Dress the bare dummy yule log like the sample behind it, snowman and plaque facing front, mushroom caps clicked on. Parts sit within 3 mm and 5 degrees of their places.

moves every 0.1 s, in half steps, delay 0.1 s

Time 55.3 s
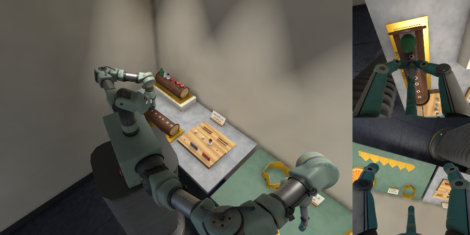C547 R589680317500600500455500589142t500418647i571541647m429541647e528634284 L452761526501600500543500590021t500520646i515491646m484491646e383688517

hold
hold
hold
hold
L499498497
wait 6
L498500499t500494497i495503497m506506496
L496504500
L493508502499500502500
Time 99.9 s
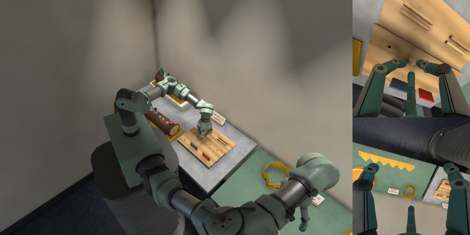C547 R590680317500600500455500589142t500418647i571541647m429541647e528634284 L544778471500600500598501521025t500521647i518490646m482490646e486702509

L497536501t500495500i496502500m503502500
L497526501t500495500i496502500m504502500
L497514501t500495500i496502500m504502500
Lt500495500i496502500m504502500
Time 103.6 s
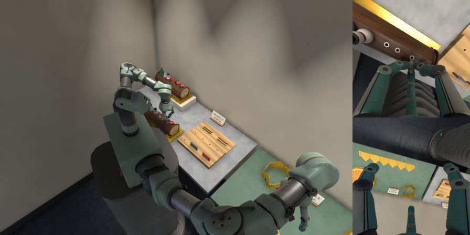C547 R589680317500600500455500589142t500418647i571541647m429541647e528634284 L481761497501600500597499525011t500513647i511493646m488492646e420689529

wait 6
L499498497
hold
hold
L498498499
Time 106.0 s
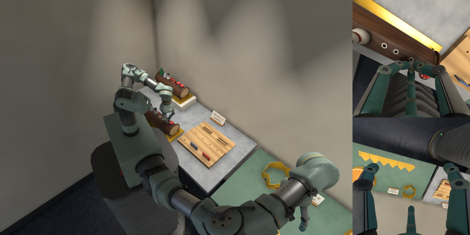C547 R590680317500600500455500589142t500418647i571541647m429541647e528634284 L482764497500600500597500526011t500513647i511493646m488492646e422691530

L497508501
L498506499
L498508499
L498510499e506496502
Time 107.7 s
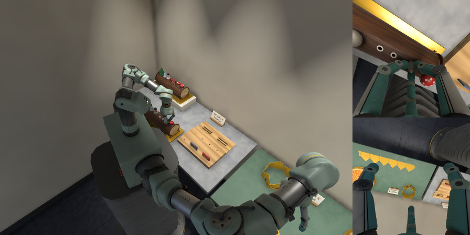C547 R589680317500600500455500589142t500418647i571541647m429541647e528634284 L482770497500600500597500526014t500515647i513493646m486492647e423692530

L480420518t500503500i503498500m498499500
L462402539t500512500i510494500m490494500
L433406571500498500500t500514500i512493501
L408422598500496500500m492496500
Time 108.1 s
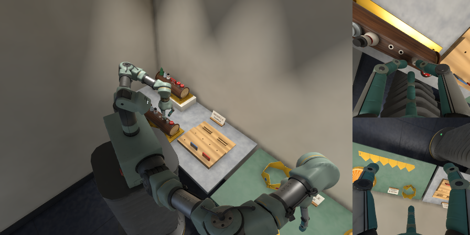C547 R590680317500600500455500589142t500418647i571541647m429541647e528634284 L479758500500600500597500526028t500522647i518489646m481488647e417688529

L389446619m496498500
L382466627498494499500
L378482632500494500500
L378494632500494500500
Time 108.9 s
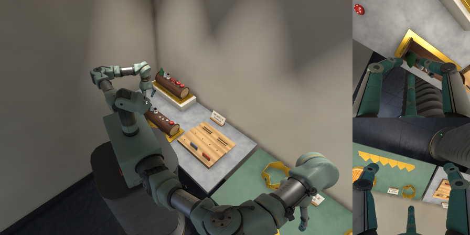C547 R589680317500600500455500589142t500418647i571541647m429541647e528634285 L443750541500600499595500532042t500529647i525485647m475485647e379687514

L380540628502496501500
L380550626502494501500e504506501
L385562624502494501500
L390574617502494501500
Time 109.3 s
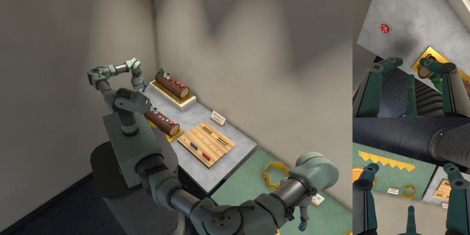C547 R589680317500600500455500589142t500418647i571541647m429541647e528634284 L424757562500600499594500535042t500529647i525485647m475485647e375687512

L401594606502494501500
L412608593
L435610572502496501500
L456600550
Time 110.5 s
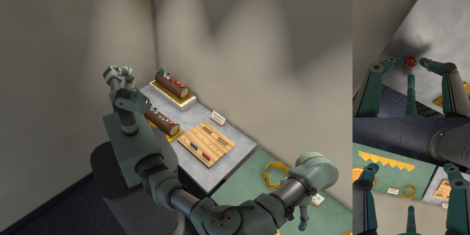C547 R589680317500600500455500589142t500418647i571541647m429541647e528634284 L405787583501600500592499539042t500529647i525485647m475485647e396691523

hold
hold
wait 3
L501496496
hold
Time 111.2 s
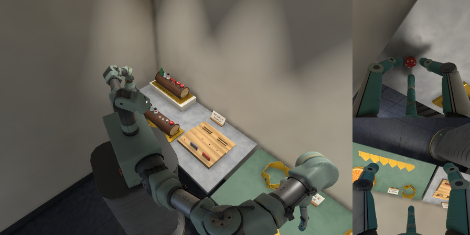C547 R589680317500600500455500589142t500418647i571541647m429541647e528634284 L405787583501600500592499539042t500529647i525485647m475485647e396691523

hold
L499496497
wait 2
L497500497
L495506496
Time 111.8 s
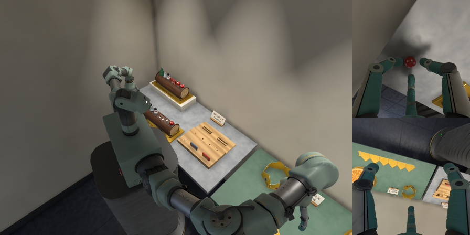C547 R589680317500600500455500589142t500418647i571541647m429541647e528634284 L405787583501600500592499539042t500529647i525485647m475485647e396691523

L493514495499500502500
L493522495
L495526496
L497528497t500495500i496503500m504502500
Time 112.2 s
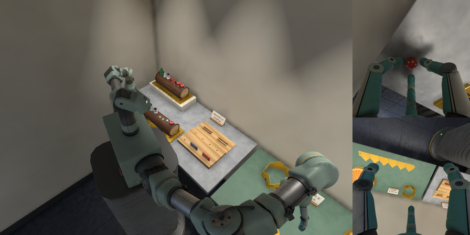C547 R589680317500600500455500589142t500418647i571541647m429541647e528634284 L404790583500600500592500539042t500529647i525485647m475485647e398692524

L499522497t500494500i495503500m504503500
L500516496t500494500i495503500m504503500
L499508497t500494500i495503500m505503500e503512497
Lt500494500i495503500m505502500
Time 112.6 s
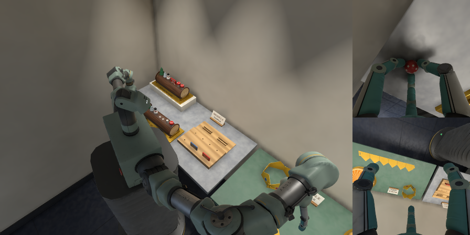C547 R589680318500600500455500589142t500418647i571541647m429541647e528634284 L404793583500600500592500539031t500523647i520488647m479488647e401694525

Lt500499500i495503500m501500500
Lt500496498i496502498m504502498
Lt500493497i492504496m508505496
Lt500489495i488505494m512508494
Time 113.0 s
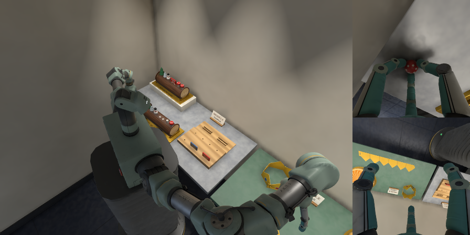C547 R589680317500600500455500589142t500418647i571541647m429541647e528634284 L404793583500600500592500539028t500521647i519489647m481488647e400695525

hold
Li488506495
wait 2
L500488496
L500470496
L505442493
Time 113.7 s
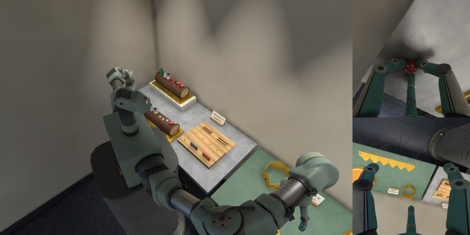C547 R589680317500600500455500589142t500418647i571541647m429541647e528634284 L404793583500600500592500539026t500520646i518489647m481489646e400695525

L510416485
L525392467
L542378450
L560374431
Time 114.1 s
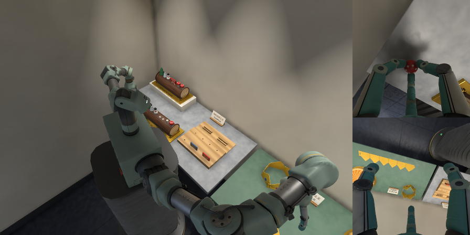C547 R589680318500600500455500589142t500418647i571541647m429541647e528634284 L406783581500600499592500539026t500520646i518489647m481489646e391689521

L574380417502498501500e429478456
L585394404e448484463
L595408395e463490473
L600422388e483494487
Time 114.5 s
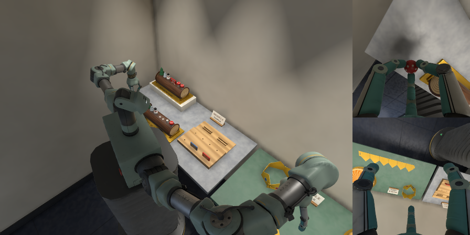C547 R589680317500600500455500589142t500418647i571541647m429541647e528634284 L417764568500600500592500540026t500520646i518489647m481489646e378685514

L604434383
L608444378
L608452376
L609462374498498499500
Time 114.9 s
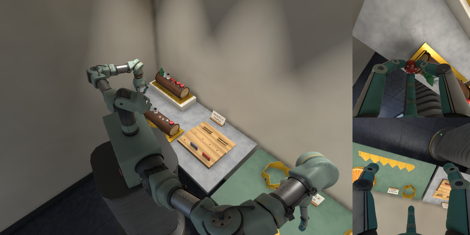C547 R589680317500600500455500589142t500418647i571541647m429541647e528634284 L433753551500600501592500540026t500520646i518489647m481489646e375684512

L609468374
L612476373
L612482373
L612492371
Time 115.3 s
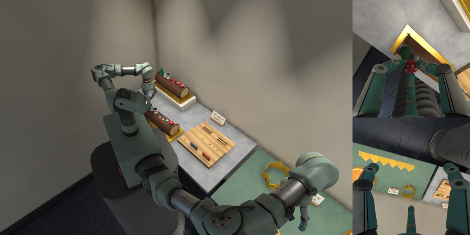C547 R589680317500600500455500589142t500418647i571541647m429541647e528634284 L451747530500600500591500541026t500520646i518489647m481489646e383684517

L612502373
L608516376e642518553
L602530380e650522543
L583546403e629522531
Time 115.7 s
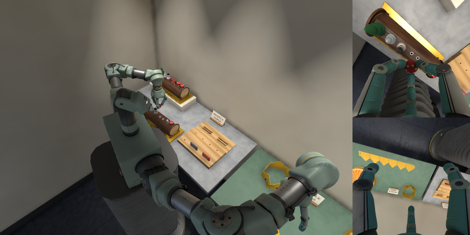C547 R589680317500600500455500589142t500418647i571541647m429541647e528634284 L470747510500600500591500541026t500520646i518489647m481489646e401687525

L558558430
L532554459
L512540479t500491497m511508495
L503524493501498498500
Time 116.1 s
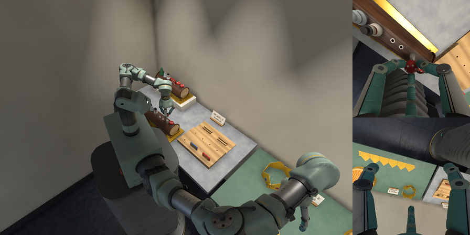C547 R590680317500600500455500589142t500418647i571541647m429541647e528634284 L482756497499600500591501541026t500520646i518489647m481489646e419690529

L498512499
L497506501
hold
hold
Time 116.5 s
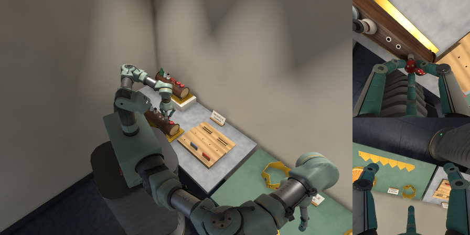C547 R589680317500600500455500589142t500418647i571541647m429541647e528634284 L482759496500600500591500542026t500520647i518489647m481489647e421692529

hold
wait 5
L497500501
hold
hold
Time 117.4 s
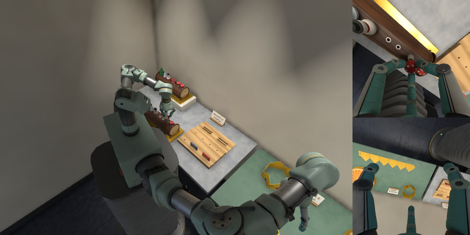C547 R589680317500600500455500589142t500418647i571541647m429541647e528634284 L482759496500600500591500542026t500520647i518489647m481489647e420692529

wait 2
L496502500
L496506500
L495510502
L496512500
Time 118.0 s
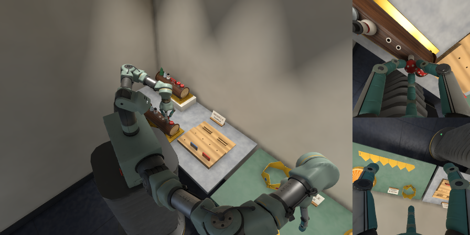C547 R589680317500600500455500589142t500418647i571541647m429541647e528634284 L482760497500600500591500542026t500520647i518489647m481489647e420692529

L496514500
L496514499
L498514499
L498512499
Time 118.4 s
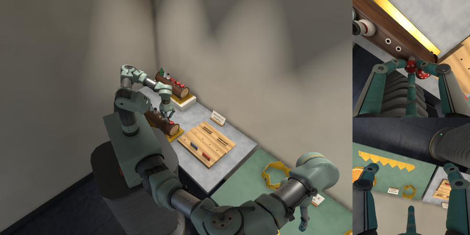C547 R589680317500600500455500589142t500418647i571541647m429541647e528634284 L481762497500600500591500542026t500520647i518489647m481489647e420693529

L498508499
L498506499
L498506499
hold
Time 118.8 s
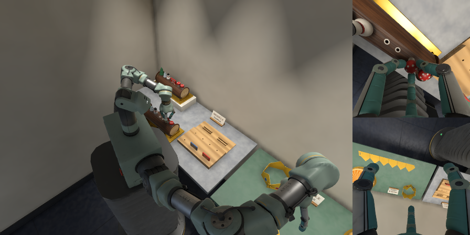C547 R589680317500600500455500589142t500418647i571541647m429541647e528634284 L482764497500600500591500542026t500520647i518489647m481489647e420694529

hold
hold
Lt499489495i488508494m514508493
L498502499t499479489i476515484m526515484
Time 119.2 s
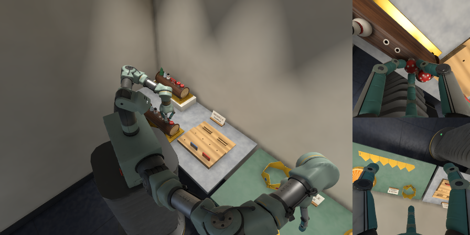C547 R589680317500600500455500589142t500418647i571541647m429541647e528634284 L482765497500600500591500542026t500520647i518489647m480489647e420694529

L498506499t499468479i464522469m538522469
L498508499t499466477i461523465m540524465
L497514501t499469480i464521470m537522469
L497516501t499473484i468519476m533520474
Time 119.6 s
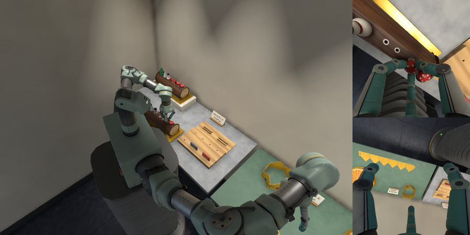C547 R589680317500600500455500589142t500418647i571541647m429541647e528634284 L482765497500600500591499542022t500518645i516490645m482490646e420694529

L496520500t499477487i472517480m529519479
L496524500497500501500t500480490i475515485m525515484
L496528500t500484493i480512489m521513488
L497498501499500502500t500488495i485510492m516510492
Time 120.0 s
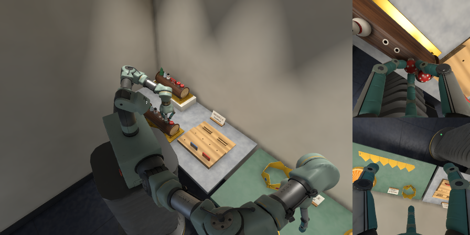C547 R589680317500600500455500589142t500418647i571541647m429541647e528634284 L482765497501600501591499542023t500519645i517490645m482489646e420694529

Lt500490496i488508494m513508494
L497498501500500500500
L497500501t500493498i491505497m509506497
L496500500t500495498i494504498m506504497
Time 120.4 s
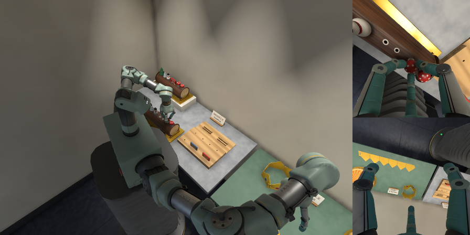C547 R590680317500600500455500589142t500418647i571541647m429541647e528634284 L482765497500600500591500542025t500519646i517490645m482489646e421694529

hold
hold
L496498499499500502500
L496496499t500496498i495503498m505503498
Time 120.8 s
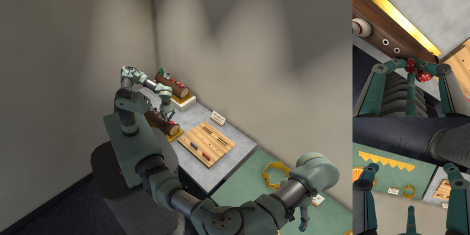C547 R589680317500600500455500589142t500418647i571541647m429541647e528634284 L482765497501600500591499542026t500520646i518490646m481489646e420694529

Lt500499499i498501499m502501499
L496496499t500501500i501500500m499500500
Lt500502500i502499500m498499500
L498492499t500503500i503498500m497498500
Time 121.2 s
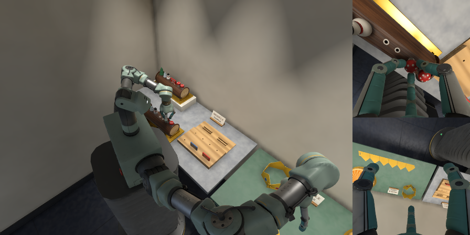C547 R590680317500600500455500589142t500418647i571541647m429541647e528634284 L482765497500600500591500542028t500521646i519489646m481488646e420694529

L498480499t500504500i504498500m496498500
L501464496t500496500i497502500m503502500
L516456480500498500500t500496500i496502500m503502500
L538458456500496500500t500495500
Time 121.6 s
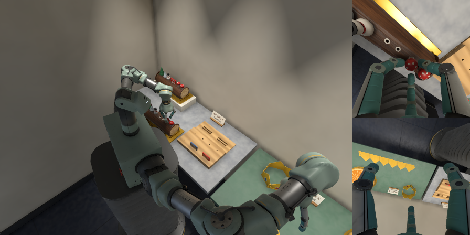C547 R589680317500600500455500589142t500418647i571541647m429541647e528634284 L482763497500600500591500542033t500524646i521488646m478487646e420693529

L568466427500492500500t500501500i499500500
L591474404500488500500t500492497i490505496m510506496
L606484388500486500500t500499500i499501500m502501500
L611492379500484500500t500493498i492505497m507505497
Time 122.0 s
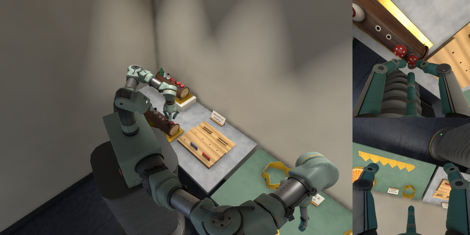C547 R589680317500600500455500589142t500418647i571541647m429541647e528634284 L490757487500600500589500545022t500519646i516491646m483490645e435694530

L613498376500484500500t500486494i483510490m516510491
L613504376500484500500t500503501i503498502m498499502
L611508375501484498500
L612514377499484497500
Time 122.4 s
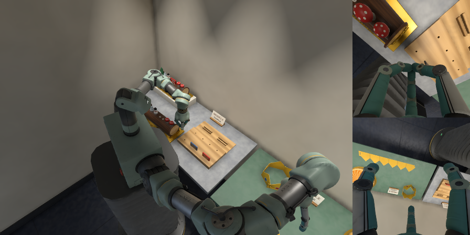C547 R590680317500600500455500589142t500418647i571541647m429541647e528634284 L509757468499600500585501553001t500510643i507496642m492496642e465699522

L612520377499484497500
L611528381498484499500
L605538384500484500500
L598548392500484500500
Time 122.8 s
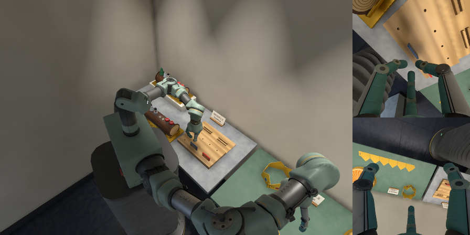C547 R590680317500600500455500589142t500418647i571541647m429541647e528634284 L528760448499600500580501560021t500519646i516491647m484491646e489703507

L580556412501488498500
L555558437499492497500
L530550466
L512536485499498497500
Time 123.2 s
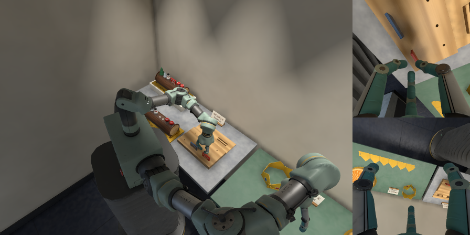C547 R590681317500600500455500589142t500418647i571541647m429541647e528634284 L542768433499600500575501566021t500519646i516491647m484491647e502709490

L501522496
hold
L497504501
hold
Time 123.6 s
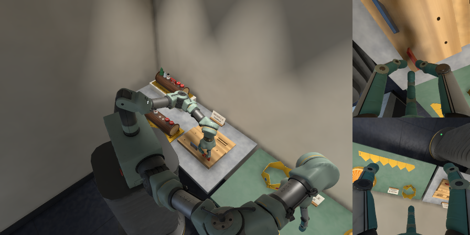C547 R589680317500600500455500589142t500418647i571541647m429541647e528634284 L544774431499600500575501567021t500519646i516491647m484491647e502713488

L496500499
hold
L496498500
hold
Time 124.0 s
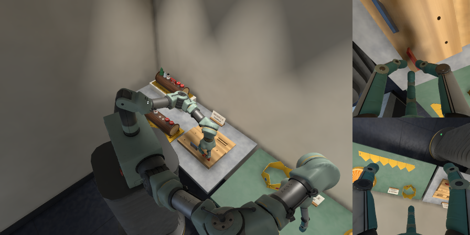C547 R590680317500600500455500589142t500418647i571541647m429541647e528634284 L544774431500600500575500567021t500519646i516491647m484491647e502713488

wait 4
L497496503
hold
hold
L497498501
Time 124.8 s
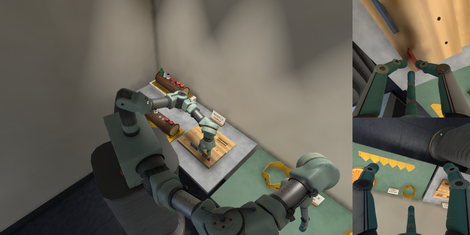C547 R590680317500600500455500589142t500418647i571541647m429541647e528634284 L544774431500600500575500567021t500519646i516491647m484491647e502713488

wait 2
L500514500
L503530499
L503542499
L500544500501498498500t500497500i496502500m504502500
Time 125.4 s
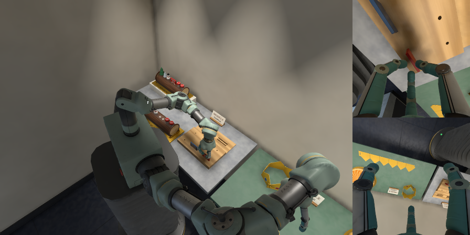C547 R590680317500600500455500589142t500418647i571541647m429541647e528634284 L544777431500600500575501567021t500519646i516491647m484491647e502714488

L497538501t500496500i496503500
L497528501t500496500i495503500m504503500
Lt500496500i495503500m505503500
Lt500496500i495503500
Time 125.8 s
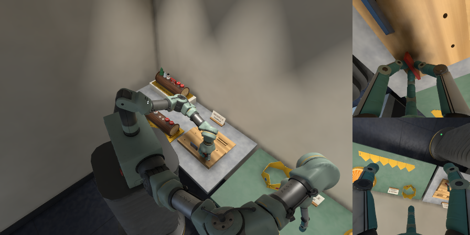C547 R590680317500600500455500589142t500418647i571541647m429541647e528634284 L545783431500600500574500567012t500515646i512493647m488493647e501718486

Lt500501500i499501500m505503500
Lt500497498i496503497m504503497
Lt500491495i490507493m509506493
Lt500487494i485509490m514509490
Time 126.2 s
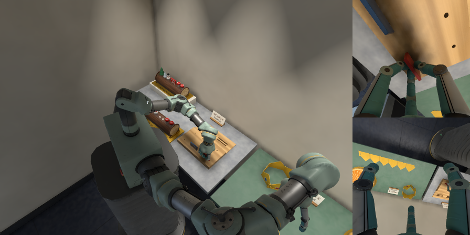C547 R590680317500600500455500589142t500418647i571541647m429541647e528634284 L545783431500600500574500567006t500515646i508495646m492495646e501719486

Lt500487494i486509491m513509491
hold
Li488509492
hold
L496490500
L496476500
L495454502
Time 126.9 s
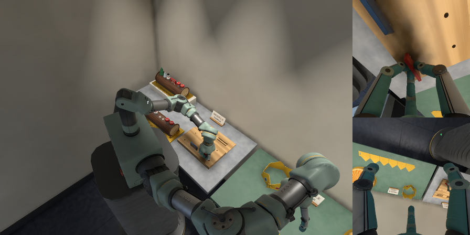C547 R590680317500600500455500589142t500418647i571541647m429541647e528634284 L545783431500600500574500567003t500513646i506495645m494495645e501719486

L494434504
L478416519
L453404545
L424406572
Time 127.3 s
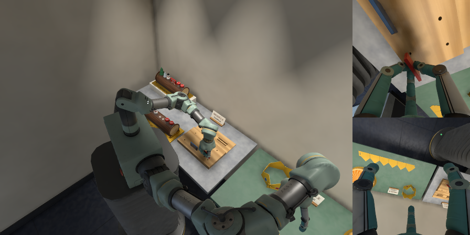C547 R590680317500600500455500589142t500418647i571541647m429541647e528634284 L544775432501600500574500567003t500513646i506495645m494495645e502713488

L403416594502498501500
L390428606
L383440612502498501500
L380450615502498501500
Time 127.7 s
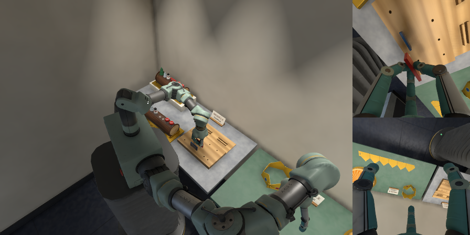C547 R590680317500600500455500589142t500418647i571541647m429541647e528634284 L531761445501600500574499568003t500513646i506495645m494495645e492704504

L380456615
L379462617501498498500m511509492
L379468617501498498500
L377474618
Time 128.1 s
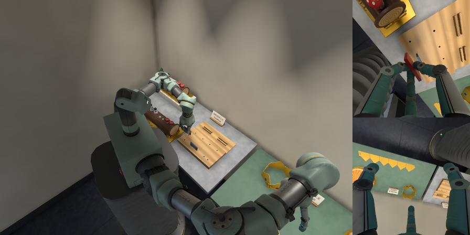C547 R590680317500600500455500589142t500418647i571541647m429541647e528634284 L512754463501600501573498568003t500513646i506495645m494495645e471698520

L375480618502498501500
L375486618502496501500i488508491m512508492
L375492618
L377502616
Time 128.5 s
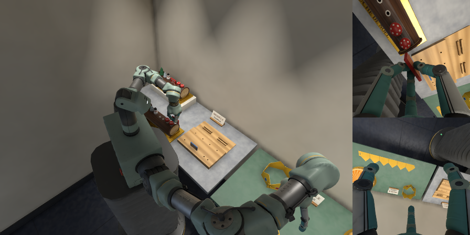C547 R589680317500600500455500589142t500418647i571541647m429541647e528634284 L493750483502600502572497569003t500513646i506495645m494495645e440693529

L381512613503498499500
L398528596
L425542570
L454546543
